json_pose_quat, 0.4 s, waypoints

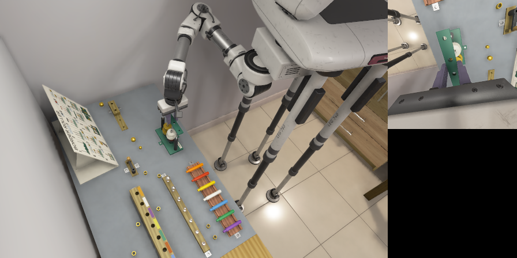R 561 -19 156, -1 0 -100, 97 23 -1, 24. Base. Camera 761 652 1056, -25 -54 -81, -95 29 10
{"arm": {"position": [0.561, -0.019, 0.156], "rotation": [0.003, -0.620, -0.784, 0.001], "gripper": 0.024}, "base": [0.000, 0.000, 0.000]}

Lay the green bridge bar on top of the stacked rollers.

{"arm": {"position": [0.571, -0.019, 0.141], "rotation": [0.000, -0.617, -0.787, -0.002], "gripper": 0.001}}
